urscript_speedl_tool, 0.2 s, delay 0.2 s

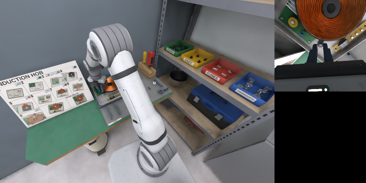R -266 573 525, 0 100 -1, 99 -1 -14, 15. Base. Camera 648, 0 75 66, 100 0 0

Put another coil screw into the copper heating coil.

speedl(in_tool([0.084, 0.181, -0.008, 0.00, 0.00, -0.20]), a=5)
rq_move(207)
set_base([0.000, 0.000, 0.00])
